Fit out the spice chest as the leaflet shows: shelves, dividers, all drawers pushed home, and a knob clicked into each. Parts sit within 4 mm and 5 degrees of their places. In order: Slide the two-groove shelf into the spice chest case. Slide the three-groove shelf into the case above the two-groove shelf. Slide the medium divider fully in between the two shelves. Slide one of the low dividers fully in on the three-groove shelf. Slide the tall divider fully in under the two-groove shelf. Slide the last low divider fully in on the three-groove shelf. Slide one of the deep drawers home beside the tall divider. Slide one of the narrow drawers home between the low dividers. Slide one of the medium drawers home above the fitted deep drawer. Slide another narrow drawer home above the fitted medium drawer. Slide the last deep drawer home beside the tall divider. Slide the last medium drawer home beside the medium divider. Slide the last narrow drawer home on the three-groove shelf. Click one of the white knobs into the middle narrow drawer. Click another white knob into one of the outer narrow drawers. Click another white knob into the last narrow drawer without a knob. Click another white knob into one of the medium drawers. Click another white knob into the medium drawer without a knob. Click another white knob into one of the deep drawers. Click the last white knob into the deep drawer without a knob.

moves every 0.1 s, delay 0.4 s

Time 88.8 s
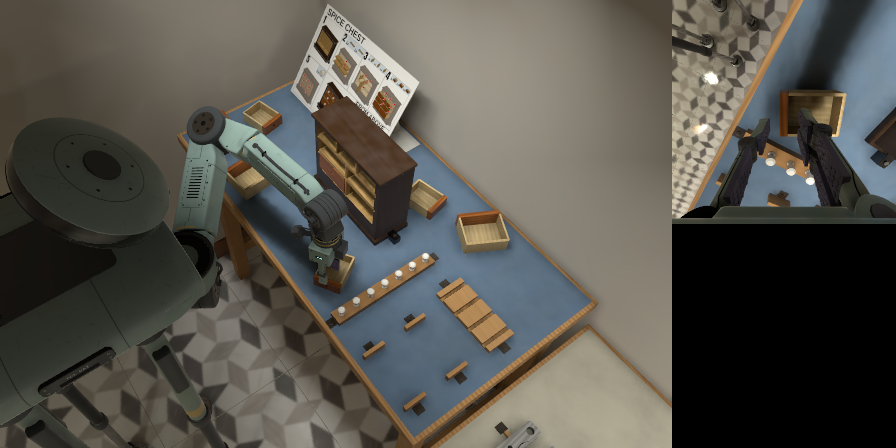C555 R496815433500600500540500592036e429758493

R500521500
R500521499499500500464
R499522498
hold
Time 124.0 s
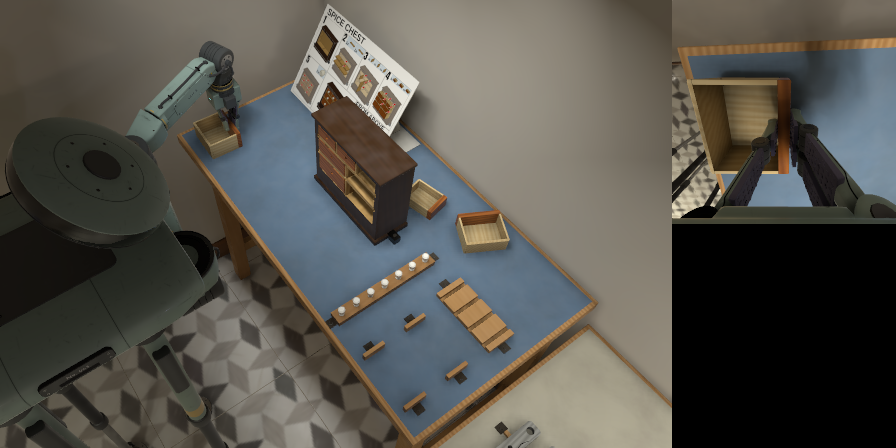C555 R423823565500600500584500554013e380775487

R500469500e505481499
R501458498500499500500e508477500
R504456495500496500500e507476498
R510469485500487500500e499485496
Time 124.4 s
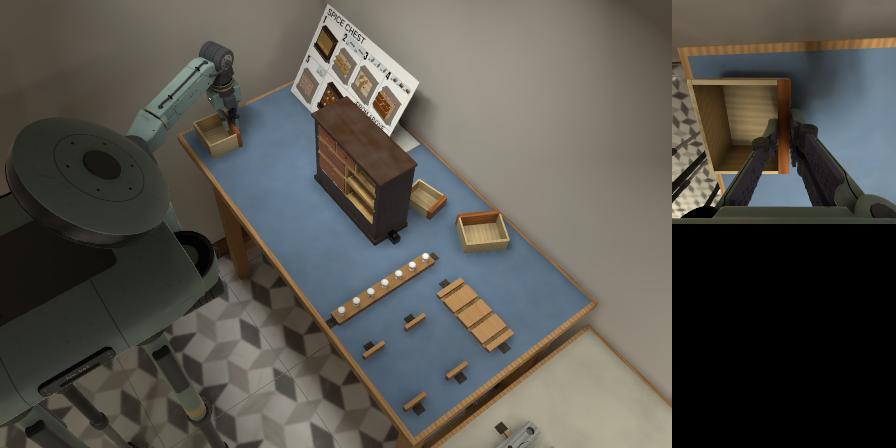C555 R423822565500600500584500554013e380775487

R517485474500477500500e490491492
R522498465499468500500e485495490
R527500459499463500500e486494490
R530501454499459500500e488493490
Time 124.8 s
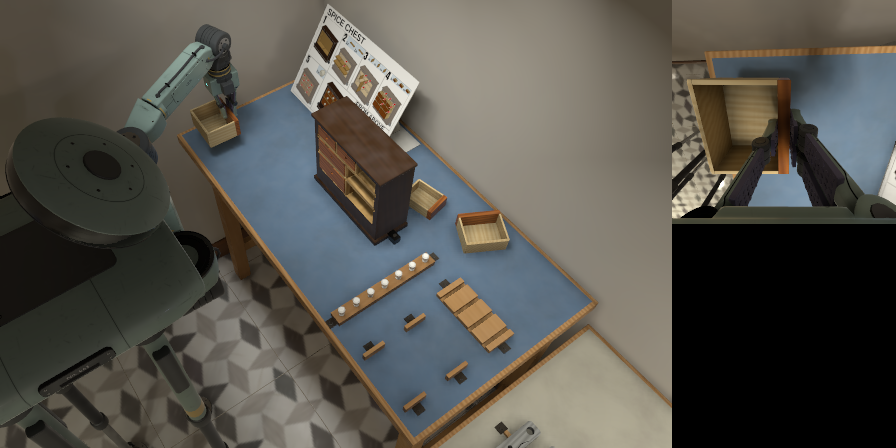C555 R423807564500600501583500556012e382766486

R531501452499457500500e490491490
R533501450499455499500e493488491
R533500450499456499500e497485492
R533501450499456500500e500482492
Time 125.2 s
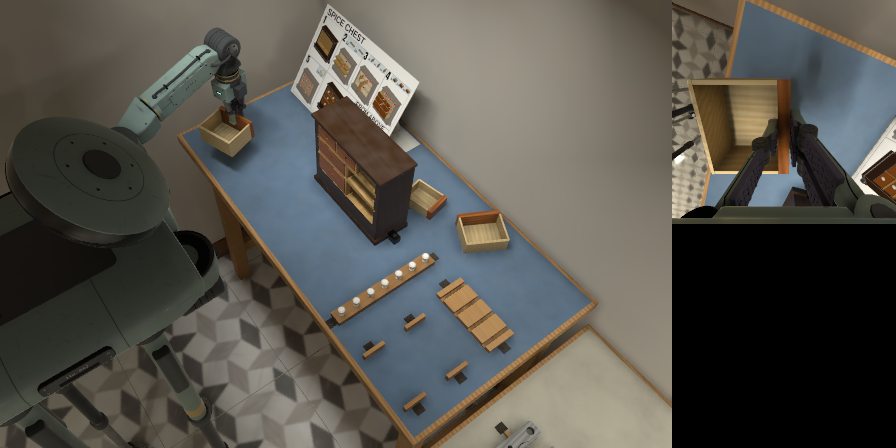C555 R433803550500600501551499586012e376763482

R532501450499456500500e504483495
R532501450499456499500e506493501
R533501450499455499500e508495503
R533501451499456499500e512497507
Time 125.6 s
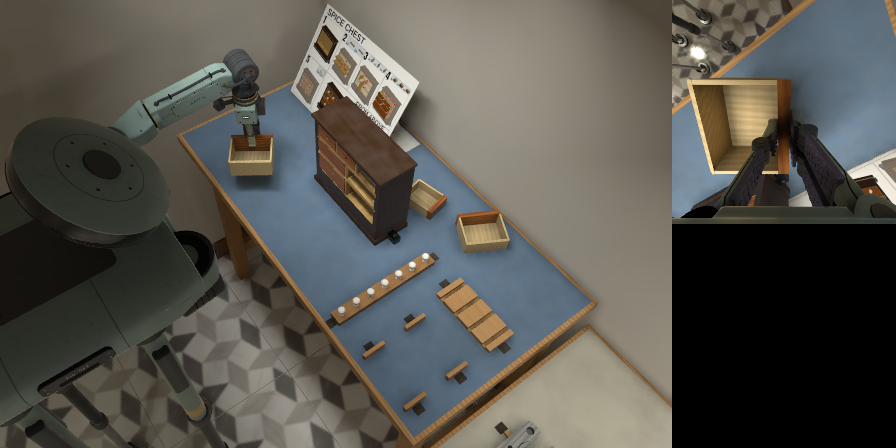C555 R446804530500600501490499600012e373758478

R533501451499456499500e515500510
R533501450499456499500e519503513
R532501451499457500500e523504515
R532500451499457500500e527502516
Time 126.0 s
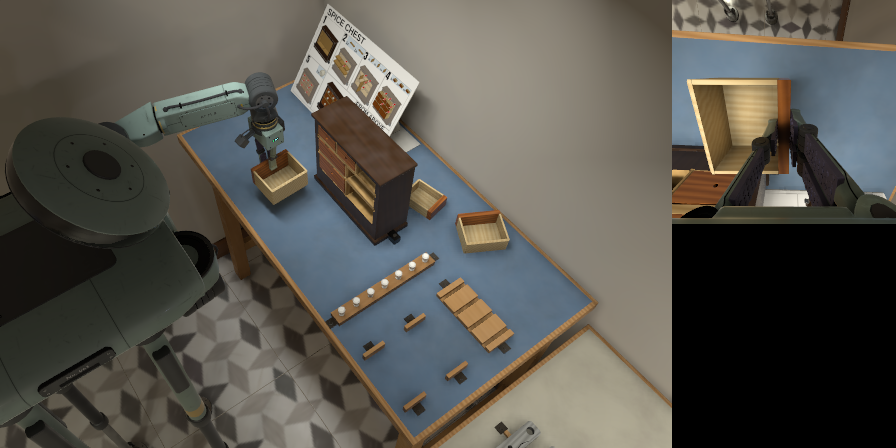C555 R459804508499600501432499573012e375752477

R531501452499457499500e530500515
R529501456500460499500e531499513
R526501462499466499500e531502512
R523500471499472499500e529500509
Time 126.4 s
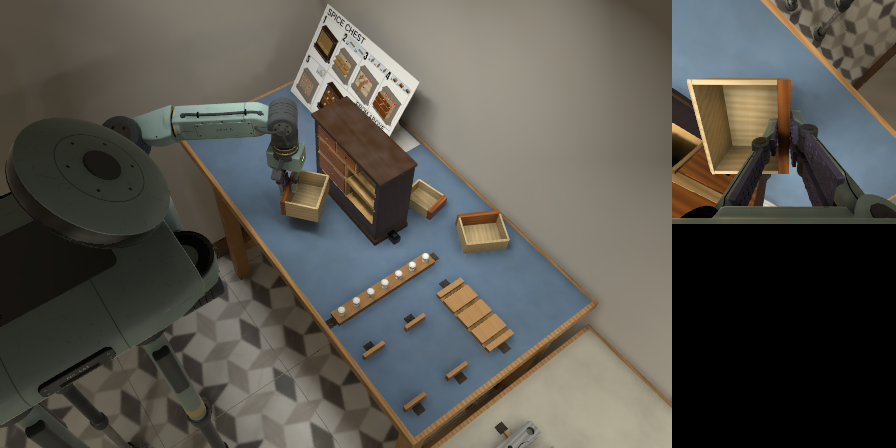C555 R473804488499600500402499518012e384752482

R521500481499478499500e527500507
R522500495500487500500e525508510
R522500507500494500500e523509509
R514500508
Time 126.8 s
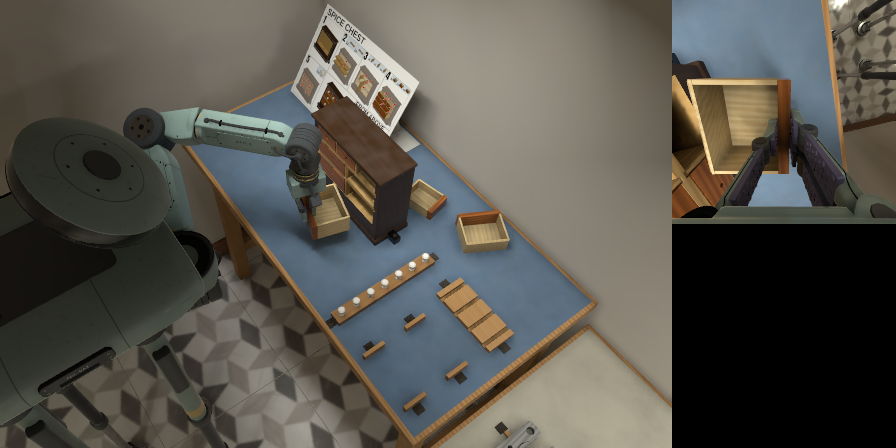C555 R485805469499600500408500461012e397752487

R505499503
hold
hold
hold
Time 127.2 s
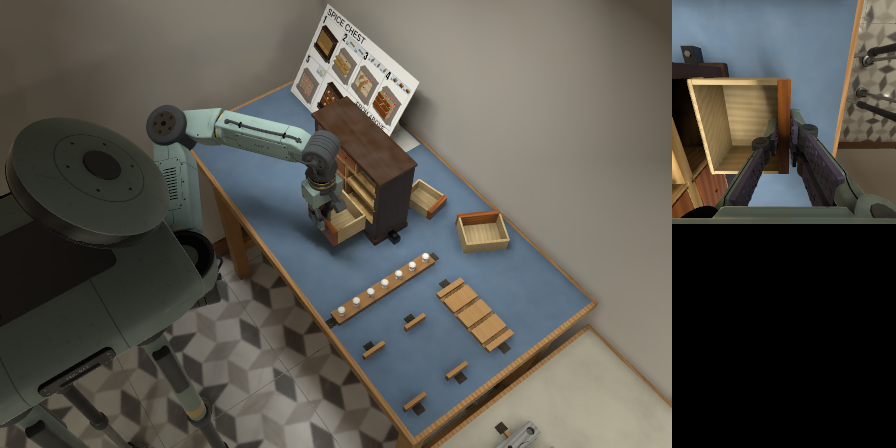C555 R494805466499600499418499442012e408754491

hold
hold
R501500501
R503500502
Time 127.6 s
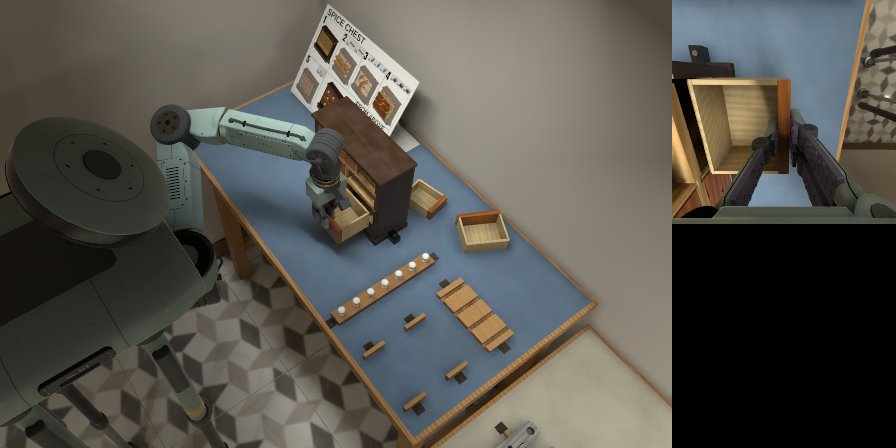C555 R496805466500600500418499442012e409754491

R505500503
R506500505
R507500506
R508500506
R506499504
R503499502
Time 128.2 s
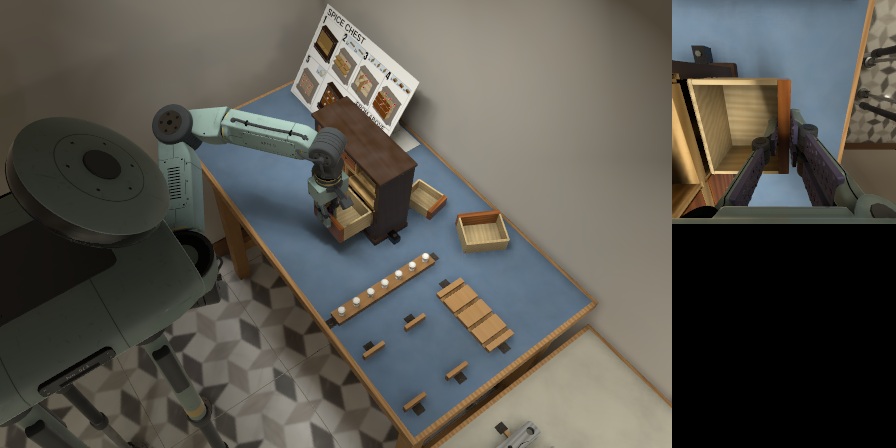C555 R497805467500600500418499442012e410754491

hold
hold
hold
R505500504
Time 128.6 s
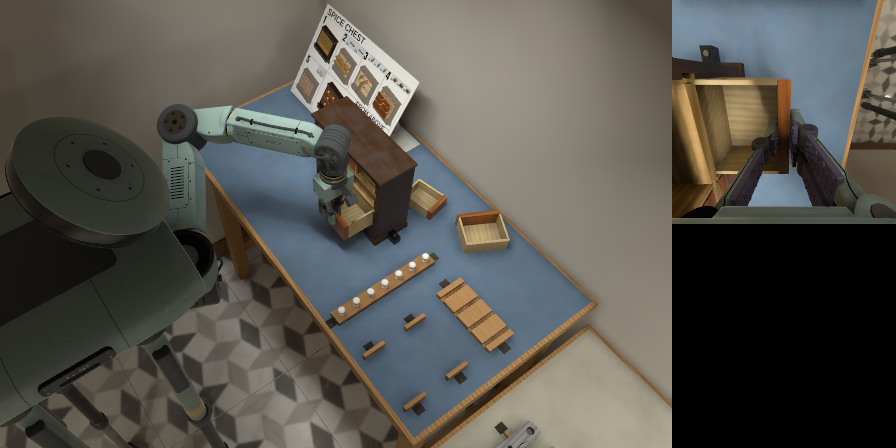C555 R500805469499600499418499442012e413754492

R511500508
R513500509
R512500508500500499510
R507499505
R503500502
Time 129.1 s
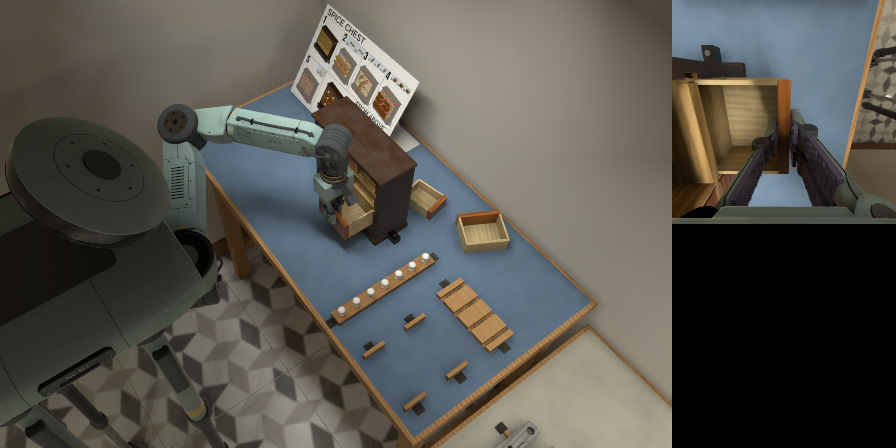C555 R501805470500600500418500442012e414754492

hold
R500497500
R499484500
R498472499501500499500
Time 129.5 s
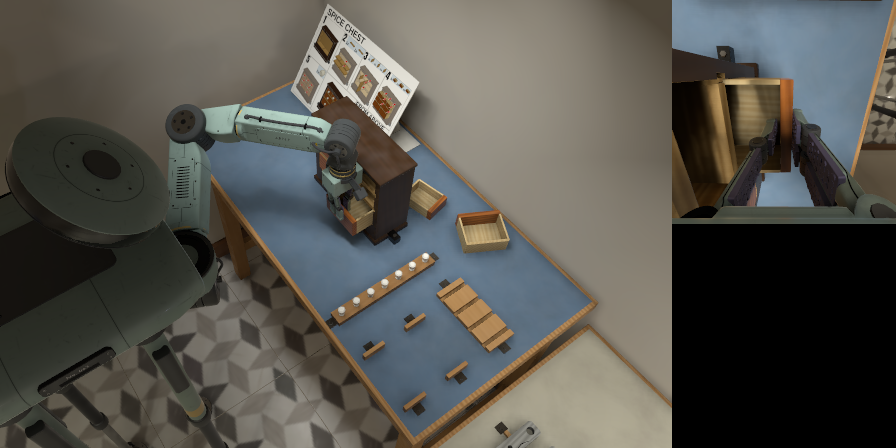C555 R505805473500600499418500442021e418755493

R493477494504500494500e483487493
R486492490509500489500
R479503486511500485500
R478511485511500484500
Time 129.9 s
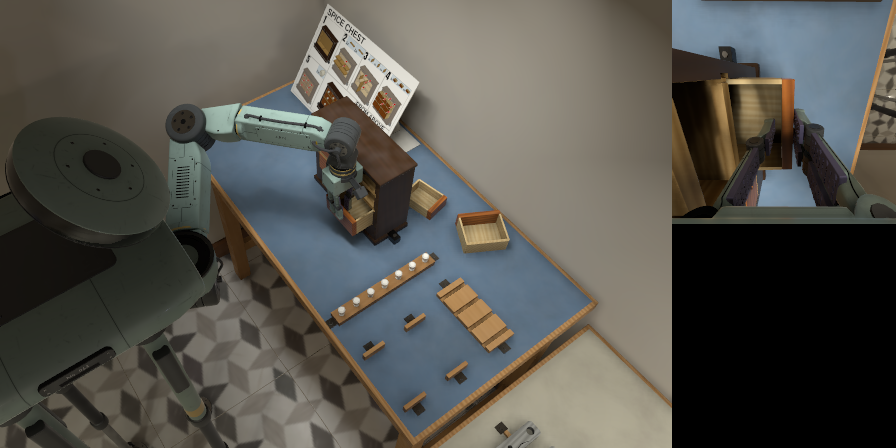C555 R505803473500600499418500442023e418754492

R486524491510500485500
R497534498509500486500
R512526508506500491500
R525512517503500495500e514504505
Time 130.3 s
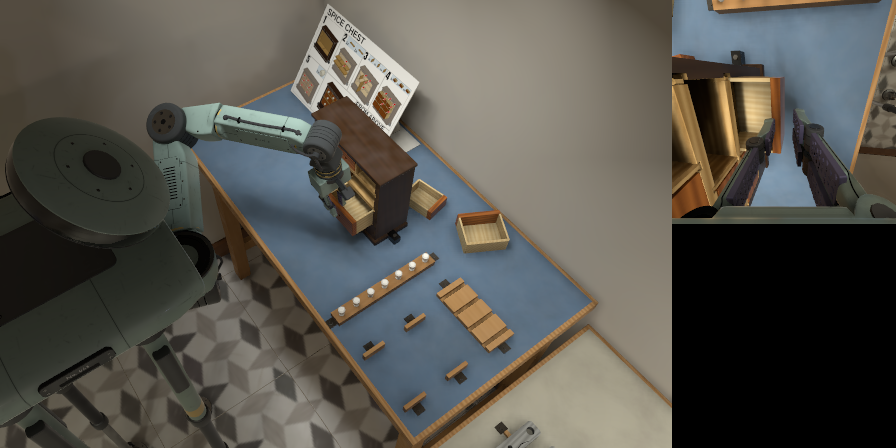C555 R500797470515598510420518443023e406751490

R532503522e522499507
R530501522e524499506
R522499516
R513499510
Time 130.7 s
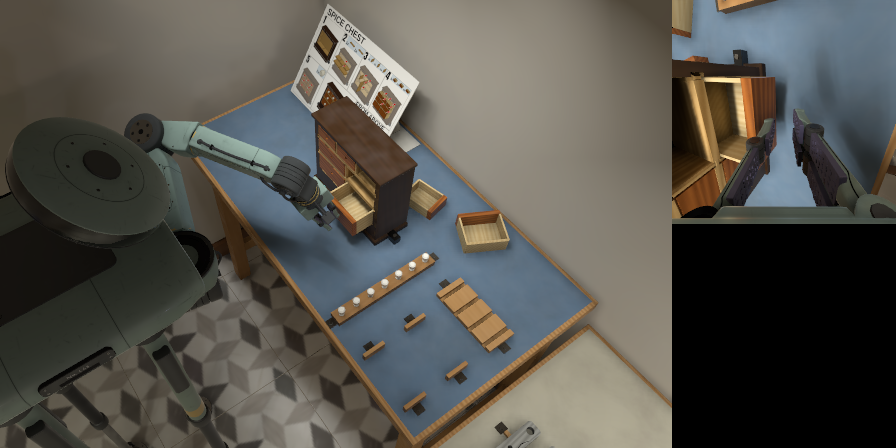C555 R497808468532592522425539447023e395758489

R507500505
R505500504
R504501503
hold
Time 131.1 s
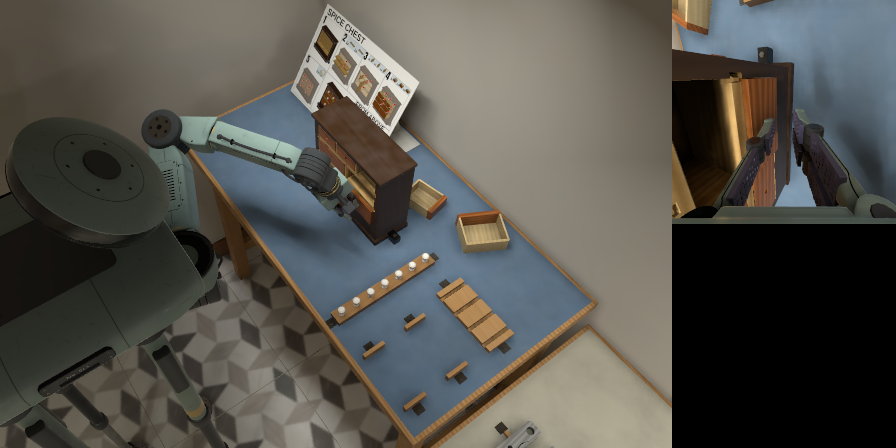C555 R509809476534591523426542447023e404758492

hold
hold
R494499495498500504500
R486497490495500508500
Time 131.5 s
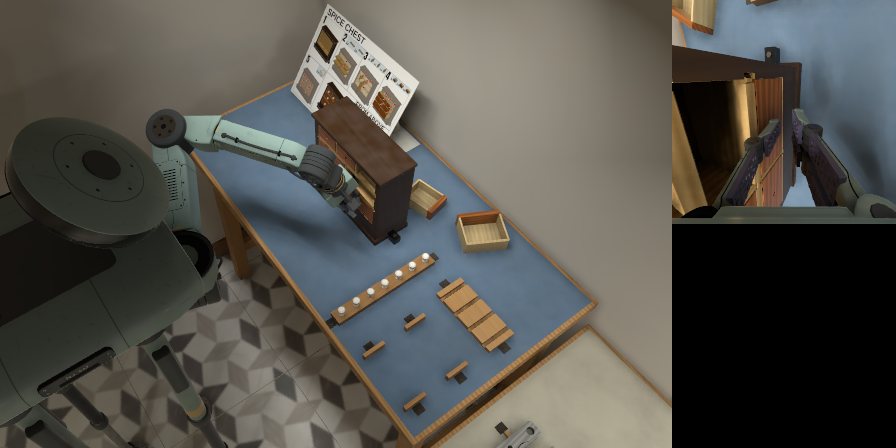C555 R512809478535591524426542447020e406758492

R478494485491500512500
R472493480489501516513e504490497
R468491476487504519500e507489497
R468490473487510521500
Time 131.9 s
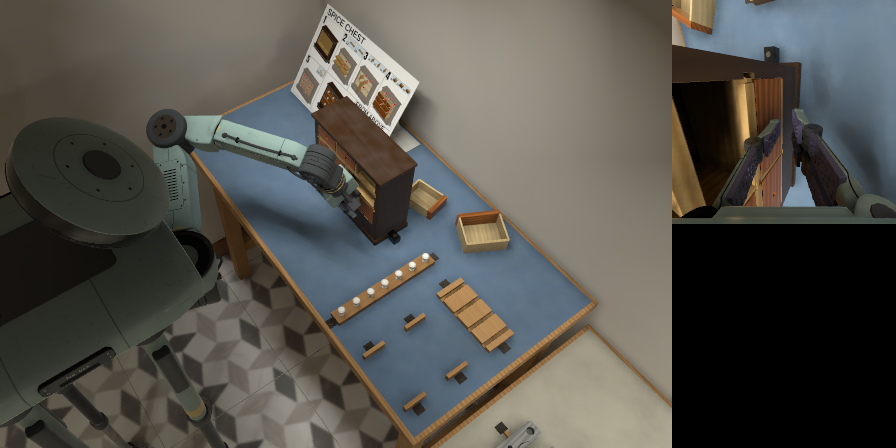C555 R512809478533592523425540447021e406758492

R481493478492523515500
R496497485497534506500
R504499490499537502500
R505499492500536501500e513512506
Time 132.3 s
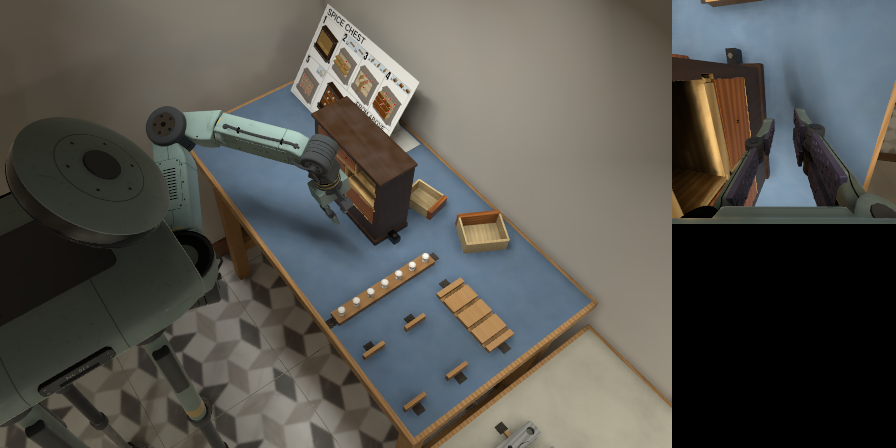C555 R502806471516598511419519444024e407755491

R504499493500531500500e511510504
R503499494500525500500e508508503
R503499495500518500500
R502500497500512500500
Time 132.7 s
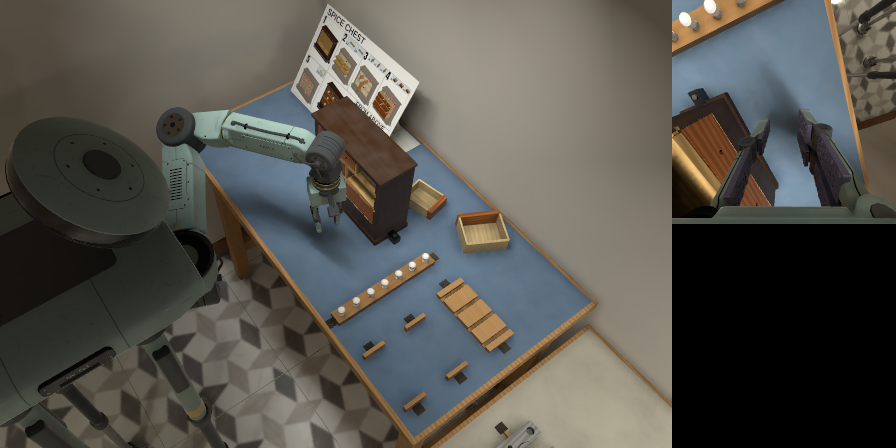C555 R496804463500600500401500484036e413758493

R501500498500507500500
hold
hold
hold
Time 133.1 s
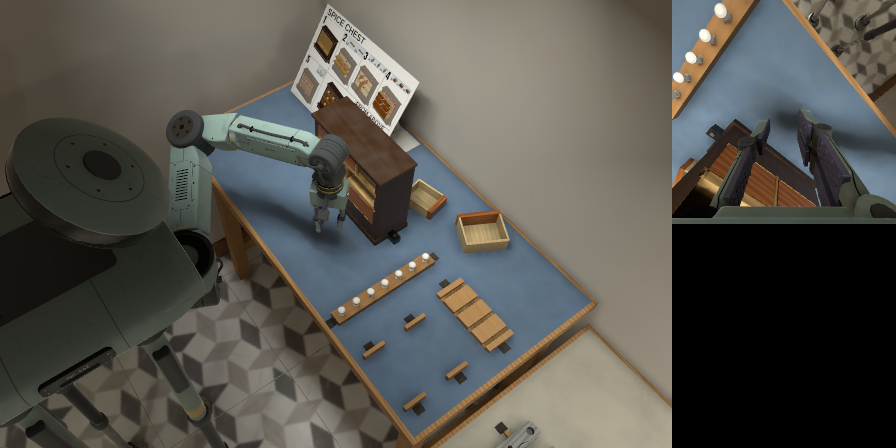C555 R498803460500600500402500522036e417762495

B500499500
B501496500
B502492500
B503488500
B504484500
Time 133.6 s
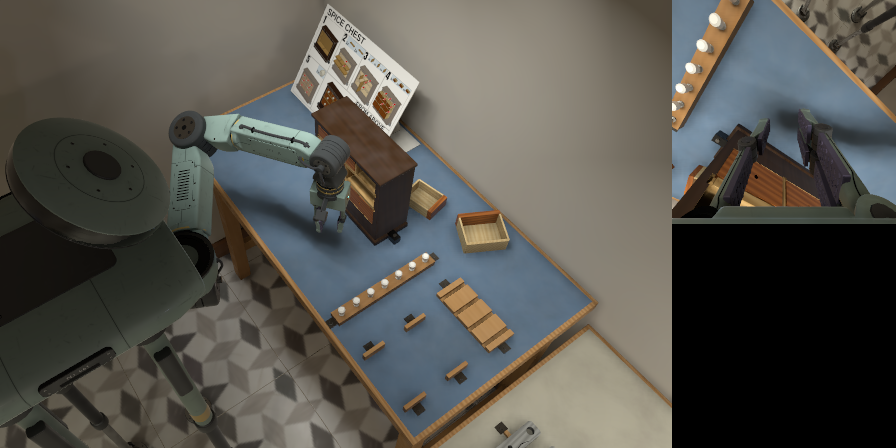C555 R498803460500600500404500528036e418763495

B505480500
B506477499
B507473499
B508469499
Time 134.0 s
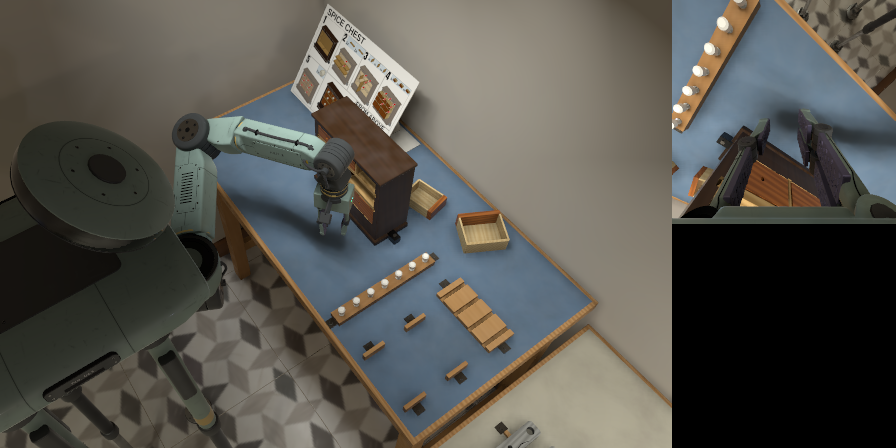C555 R501803457500600500404500528036e420763493

B509466500
B510464500
B510462500
B510460499
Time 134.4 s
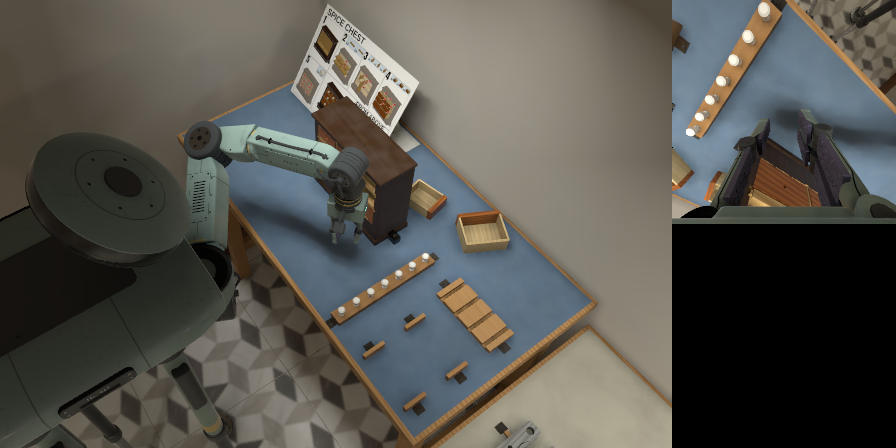C555 R509803450500600500404500528036e428763487

B511458499
B512456499
B512455500
B511454499
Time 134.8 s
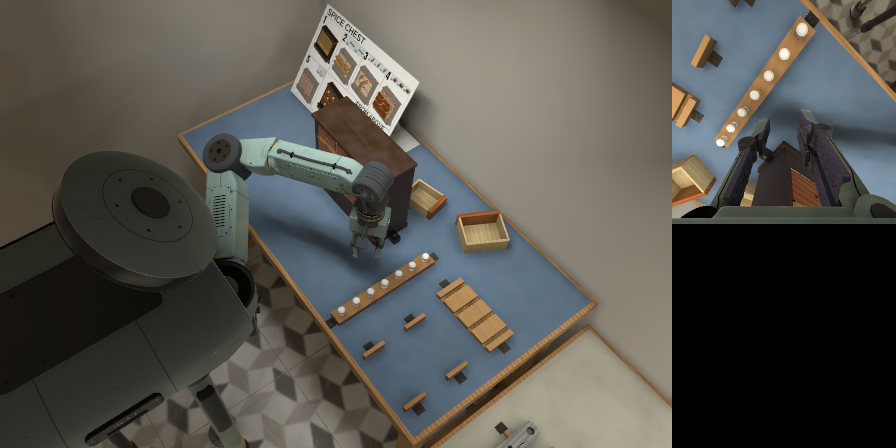C555 R522803440500600500404500528036e440763477

B511454499
B512454499
B512456500
B511458500
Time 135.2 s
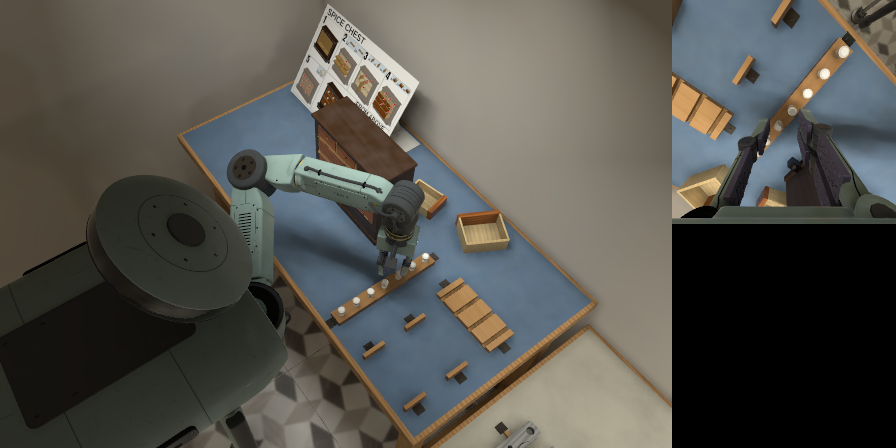C555 R535803429500600500404500528036e455763464

B511458499
B510459499
B510462499
B509465500
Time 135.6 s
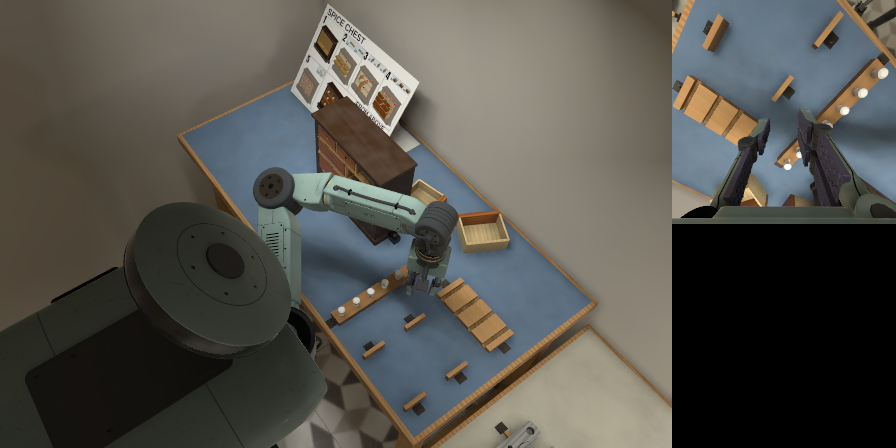C555 R552803414500600500404500528036e470763451

B508468500
B507471500
B507474499
B506477499
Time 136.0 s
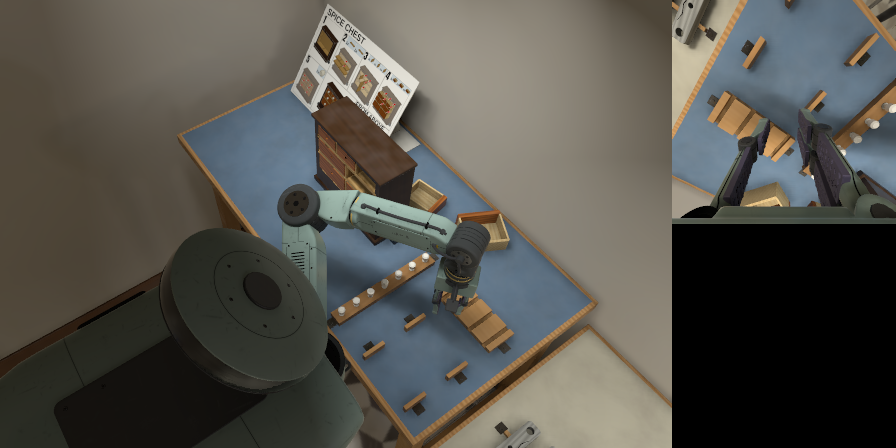C555 R566803402500600500404500529036e484763440

B505481500
B504485500
B503489500
B502493500
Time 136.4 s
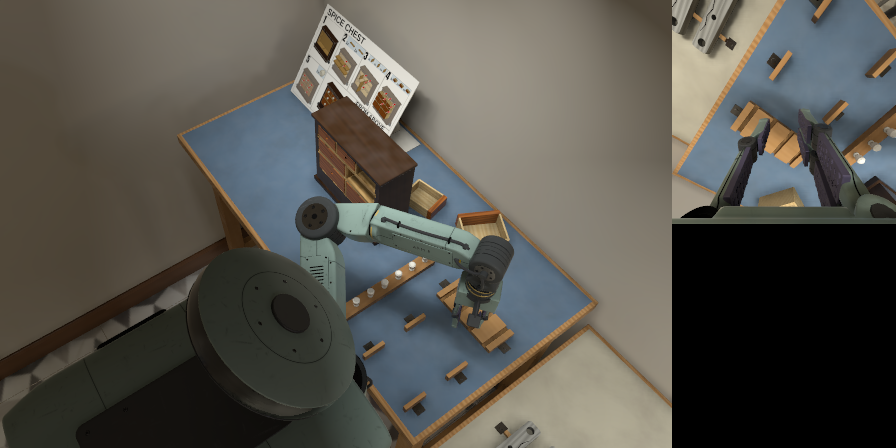C555 R575803394500600500404500529036e494763431

hold
hold
hold
hold
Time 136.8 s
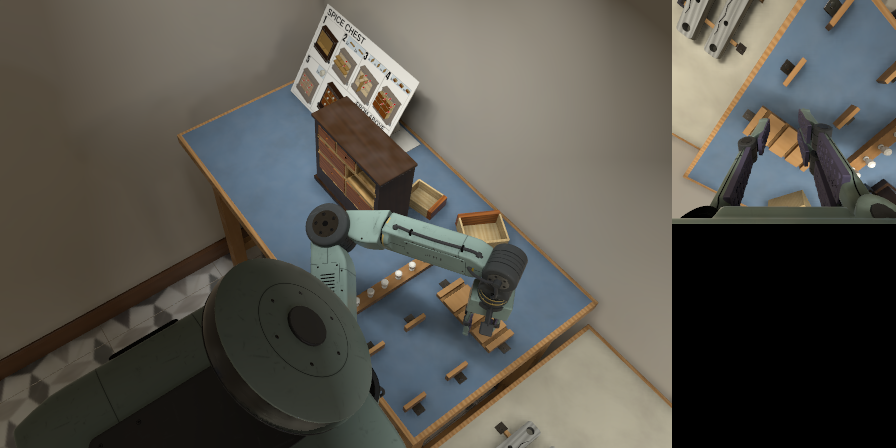C555 R580803390500600500404500529036e500763427

hold
R502500510500504500500e496494498
R504501523500508500500e491491497
R506501537500513500500e492499499
R508502547500517500500e495508502
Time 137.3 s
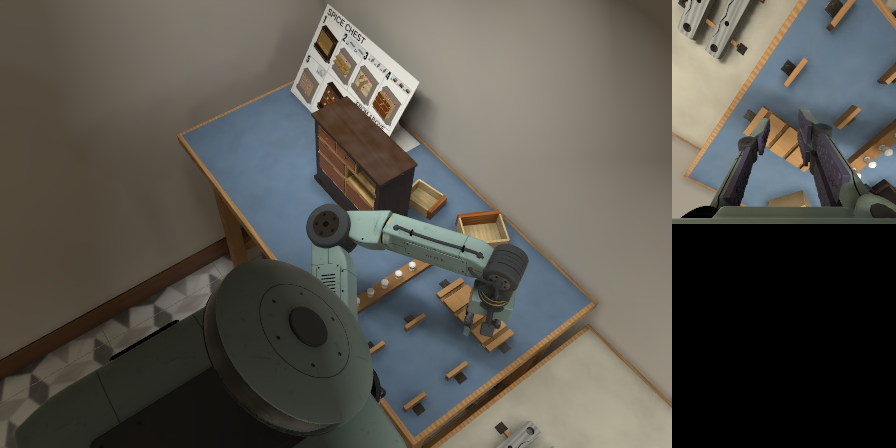C555 R580803390500600500404500529036e500763426

R510502554500519500500e496500500
R510502558501521500500e500499500
R510501560501522499500e505506502
R511503561501522499500e509510503
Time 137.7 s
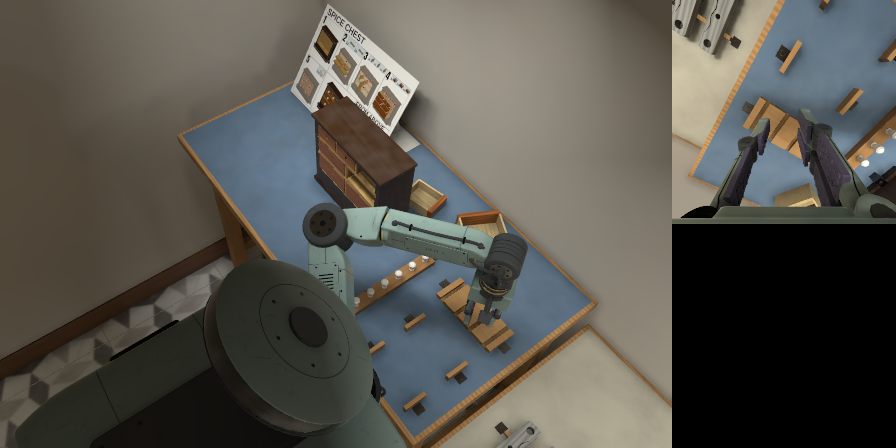C555 R582803399500600500408500539036e498761426

R511503561501522500500e512498500
R511502560501522500500e517494499
R511501561501522500500e522499500
R511502560501522499500e527505501
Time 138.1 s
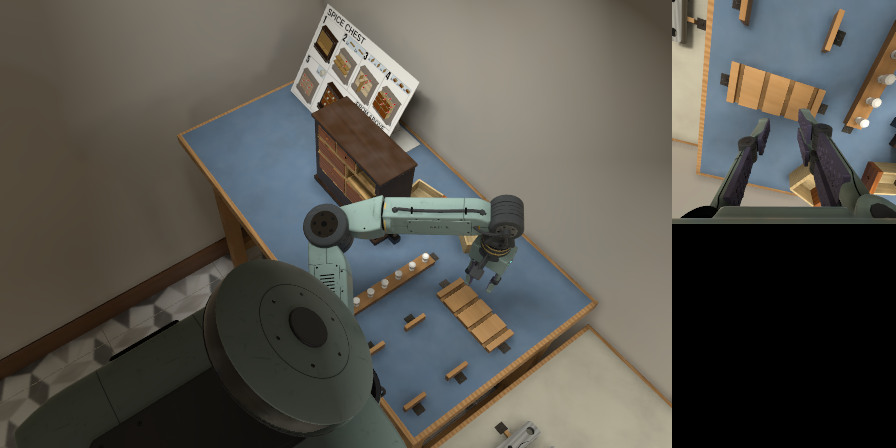C555 R586804423500600499424500565036e498763426

R511503561501522499500e532506500
R511502559502521499500e538504498
R510502554502520500500
R509504547502517500500
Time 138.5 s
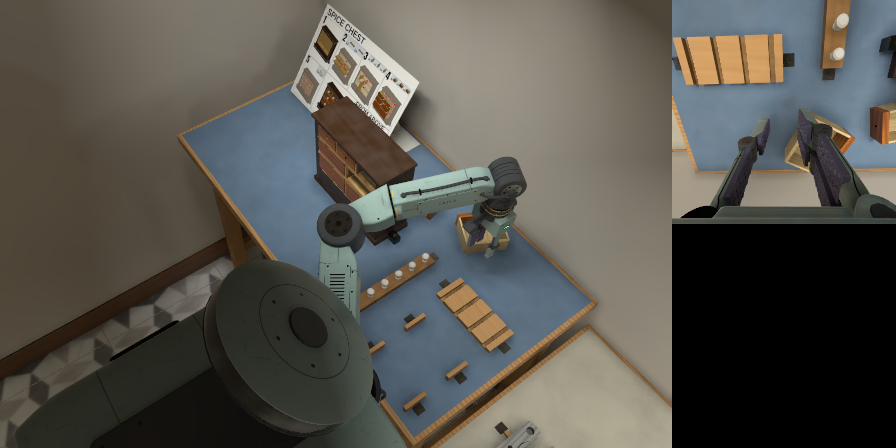C555 R591805448499600499448501586036e506763426

R507513531502512500500
R504519516501506500500
R502515507
hold
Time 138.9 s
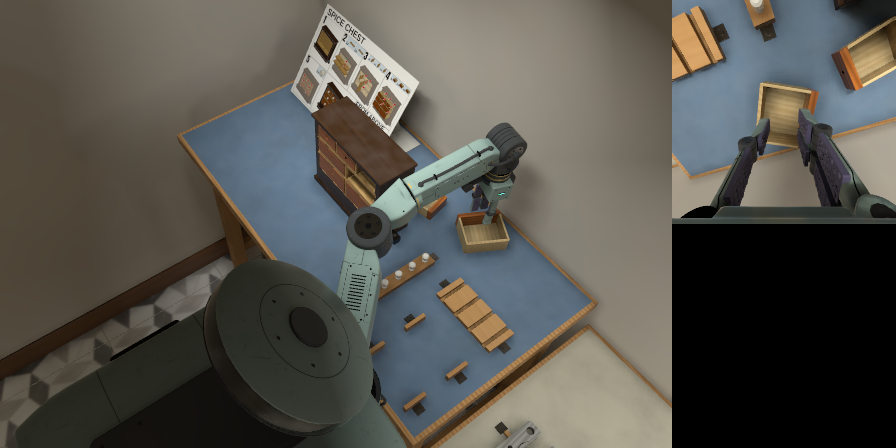C555 R595806471500600499474501596036e522765425

hold
R500499500501500499500
hold
hold
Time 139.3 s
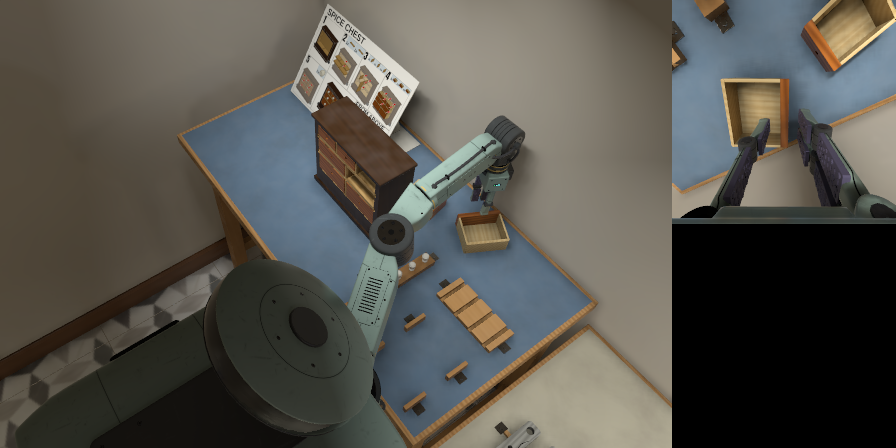C555 R597812482499600499488501599036e531769424

R501509500
R501518500
R500523500
R500523500
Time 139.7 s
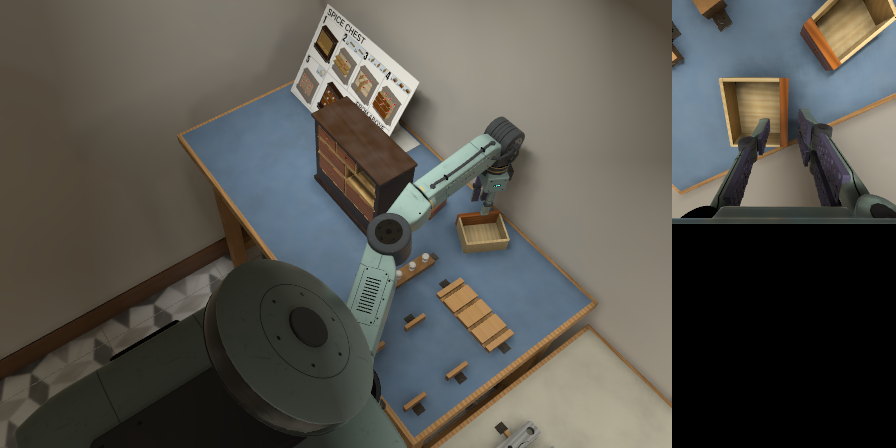C555 R597812482500600500488500599036e530769424

R500522500e496508503
R500519500500500500464
R500511499
hold
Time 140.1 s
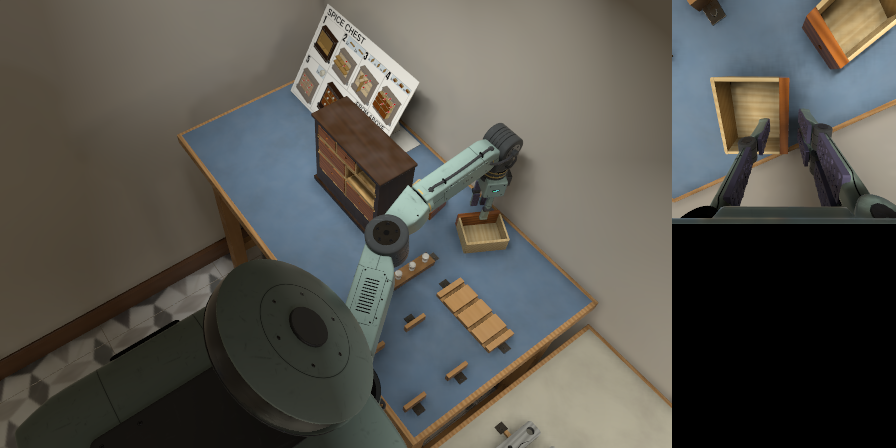C555 R597818482500600500488500599036e529772425

hold
hold
hold
hold
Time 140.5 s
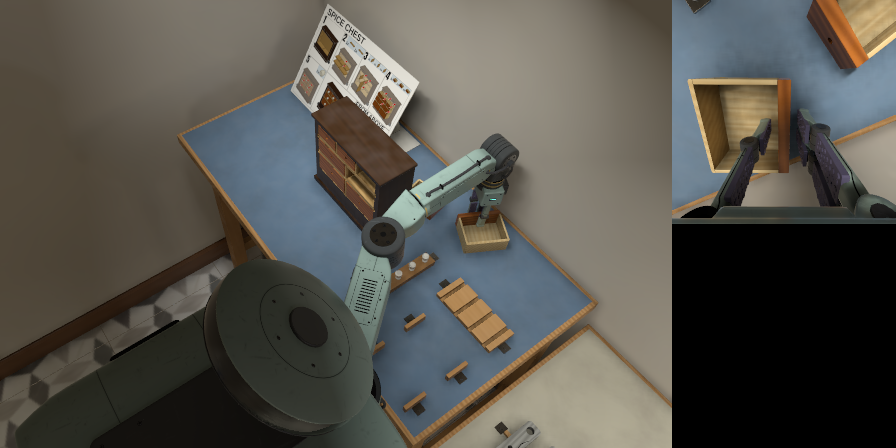C555 R597826482500600500488500599029e527775426

hold
R500497500
R500484500
R500469500
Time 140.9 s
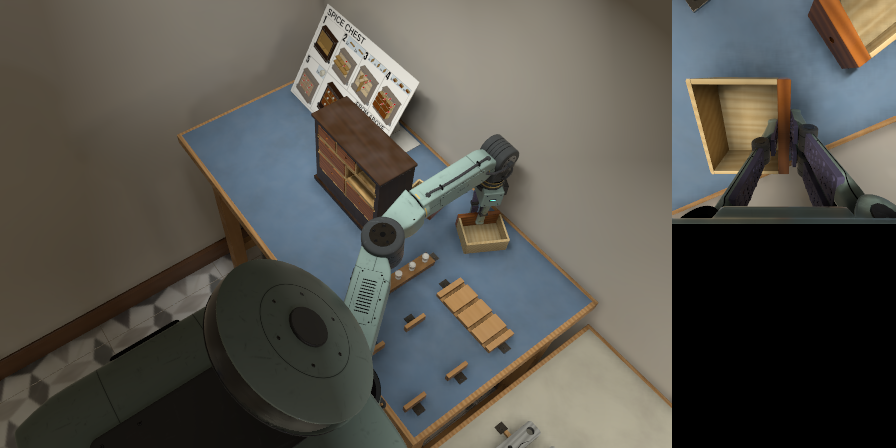C555 R597826482500600500488500599013e527775426

R498457499500499500500
R493455496500496500500
R479467488500489501500e473482502
R463483479500481501500e445487507
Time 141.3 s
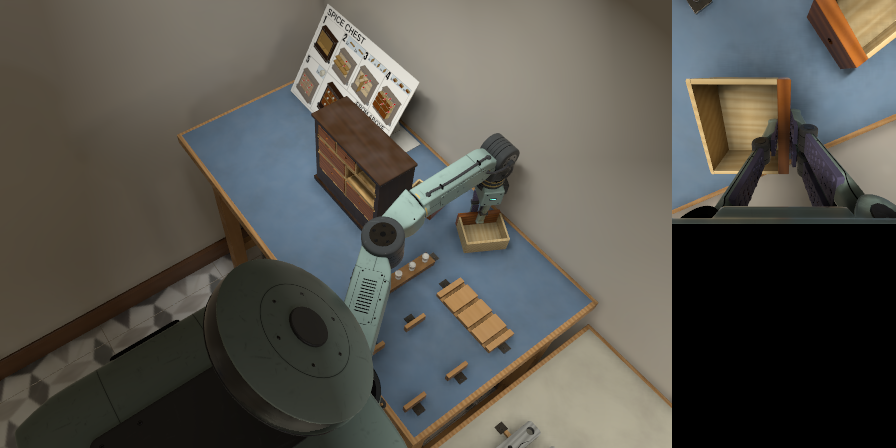C555 R597824482500600500488500599012e527774426

R451492472499475500500e428492506
R445494468498472499500e427495502
R445494467498472500500e432496495
R444495467498471500500e434495489
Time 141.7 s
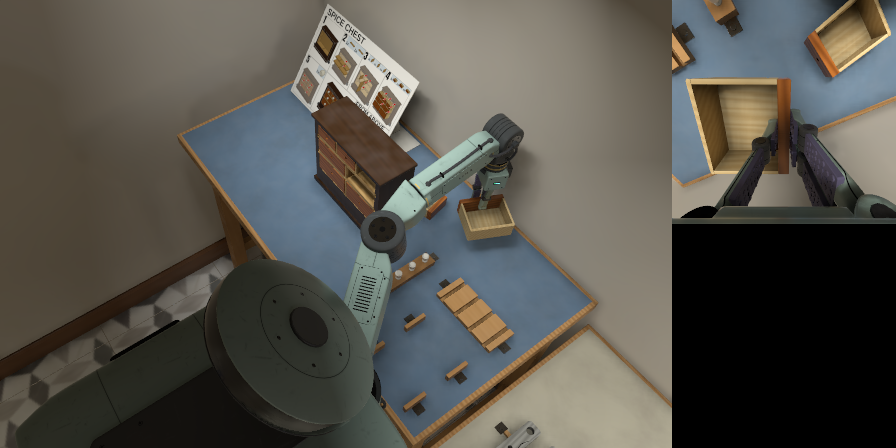C555 R593807480500600501481499598012e524766425

R445495467498471500500e438495484
R443495467498470500500e439494479
R443495467498470500500e442494475
R445495467498471500500e446494471
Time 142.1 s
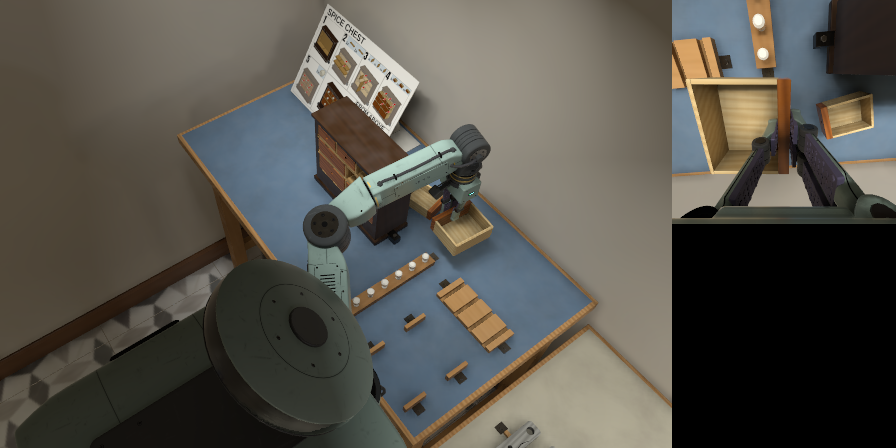C555 R571804467500600501445499584012e493763426

R444495467499471500500e447493465
R444495468499471500500e449493460
R443493474499469500500e454494458
R442492484498468500500e460495458
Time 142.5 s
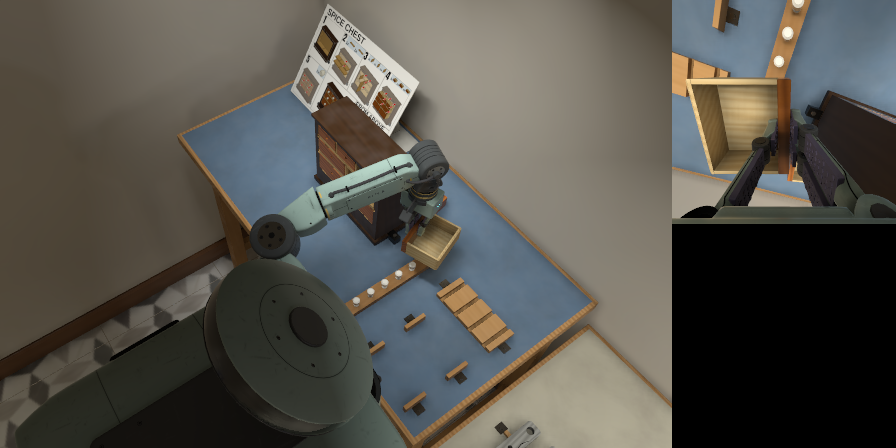C555 R548801454501600501415500553012e467761417

R444490506498468500500e473493466
R448488526499468500500
R453487539499470500500
R459488541500473501500e502492498
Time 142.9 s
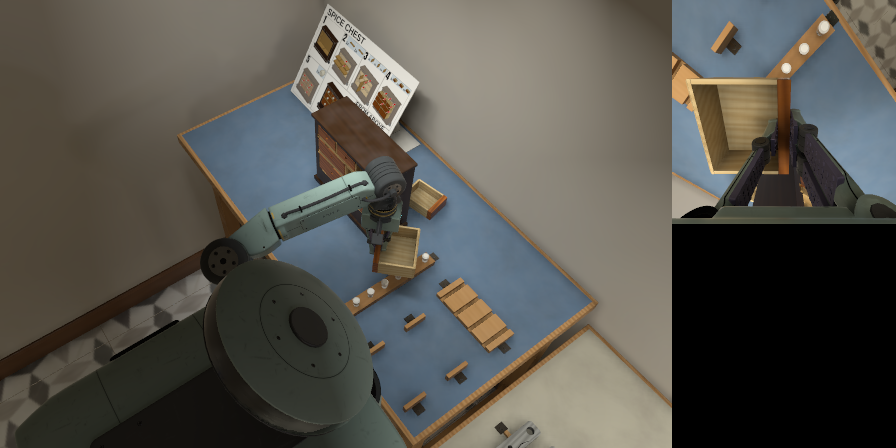C555 R524799441500600501401500512012e445758401

R467490538501477501500e506491502
R479492532501482501500e508493506
R496495527501489500500e512496513
R511498521501495500500e515497516
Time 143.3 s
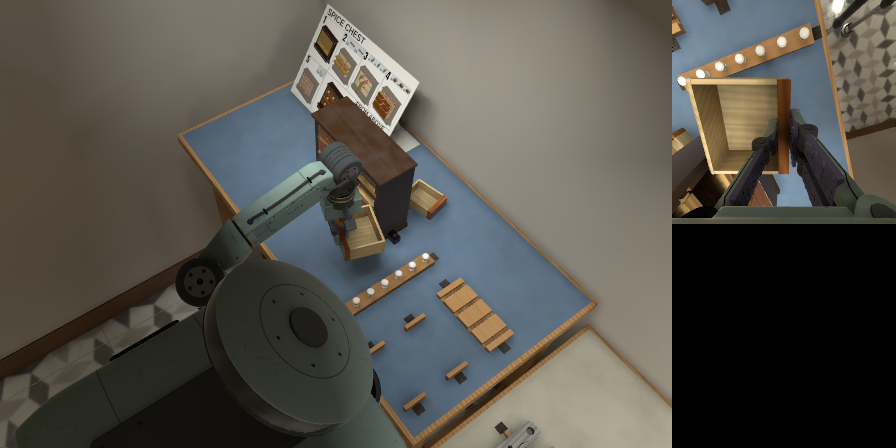C555 R502794449501600499405501468012e437756391

R512500513
hold
hold
hold
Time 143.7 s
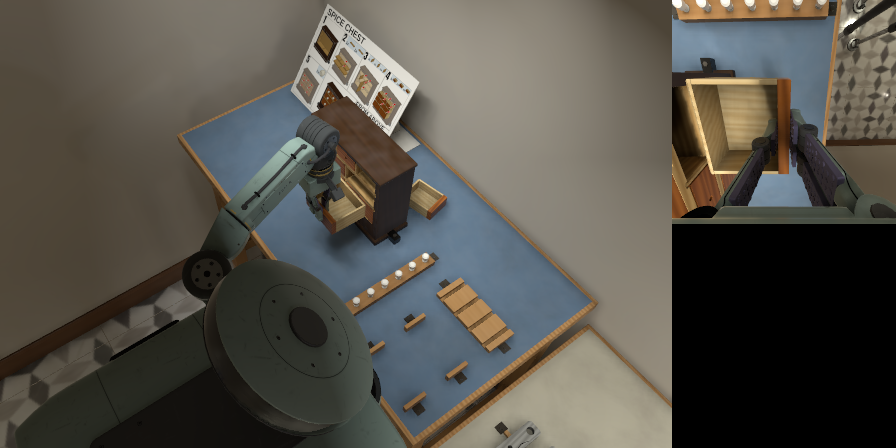C555 R493791463500600499417500444012e441753393

hold
hold
hold
R501500501
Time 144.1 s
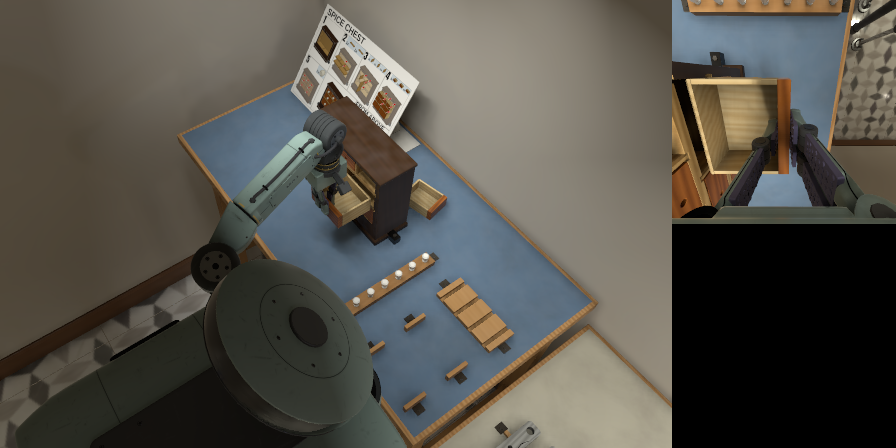C555 R496790466500600500418500443012e443753396

R502500502
R504500503
R506500505
R508500506
R509500506
R506499504
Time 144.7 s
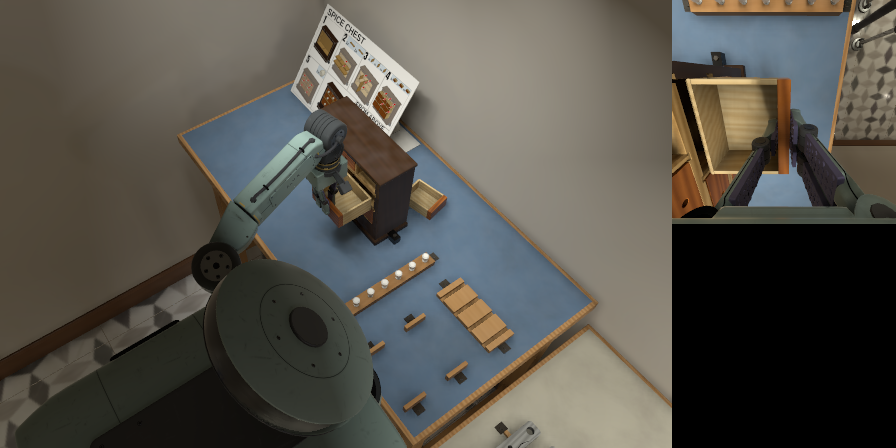C555 R496791467500600500418500443012e444753397

R503499502
R501499500500499500500
R500500500
hold
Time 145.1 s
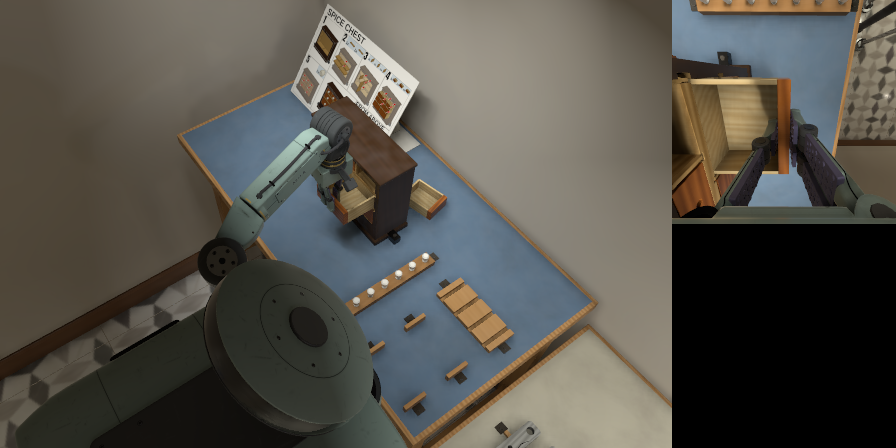C555 R499791469500600500418500443012e446753399

R504500503
R511499507
R516500511
R517500512
